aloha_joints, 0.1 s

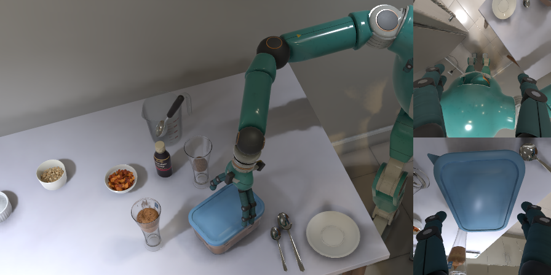R joints 92 72 -67 70 -101 74 135, 658 -428 882, 29 -13 -95, 39 92 -1, 126, tips 0 -74 145, 12 76 145, -12 73 146. L joints 156 42 -72 89 -43 104 1, 307 -33 1230, -1 0 -100, 0 -100 0, 126, tips 0 75 145, 12 -74 147, -12 -74 147. Torso joints 415. Camera 1497 54 2443, -51 -33 -79, -47 88 -6
[2.716, 0.726, -1.261, 1.548, -0.753, 1.823, 0.018, 1.00, 0.000, 0.075, 0.145, 0.012, -0.074, 0.147, -0.012, -0.074, 0.147, 1.602, 1.259, -1.177, 1.229, -1.755, 1.284, 2.351, 1.00, 0.000, -0.074, 0.145, 0.012, 0.076, 0.145, -0.012, 0.073, 0.146, 0.415]

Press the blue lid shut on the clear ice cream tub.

[2.715, 0.726, -1.261, 1.549, -0.754, 1.823, 0.017, 1.00, 0.000, 0.075, 0.145, 0.012, -0.074, 0.147, -0.012, -0.074, 0.147, 1.608, 1.234, -1.172, 1.166, -1.728, 1.296, 2.306, 0.96, 0.000, -0.071, 0.145, 0.012, 0.066, 0.147, -0.012, 0.066, 0.147, 0.415]
